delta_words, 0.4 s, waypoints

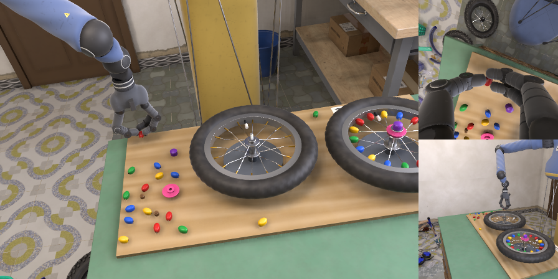R -304 742 879, 1 100 0, 92 -1 40, 3, tips 0 -15 159, 15 5 158, -15 15 161. Camera 789, -8 67 74, 99 11 0

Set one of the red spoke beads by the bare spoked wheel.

R right 46 up 19 near 4 ccw 29 tipleft 1 close 2t500504498i500500500m500492496
